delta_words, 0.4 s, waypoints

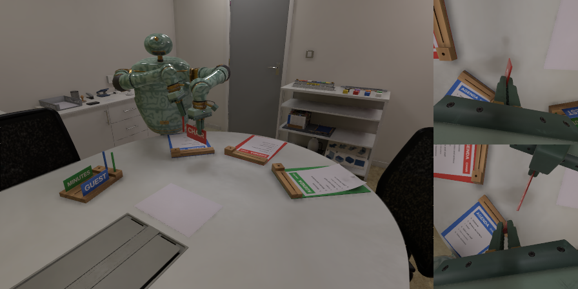R -173 365 1243, 30 95 -5, -20 1 -98, 9. L -78 424 1127, 0 100 -1, -72 -1 -70, 2. Base. Camera 632, 0 40 92, 100 0 0

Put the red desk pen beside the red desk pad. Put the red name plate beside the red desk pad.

R right 1 tipaway 0 close 9 L right 0 tipaway 0 close 2 B493591571
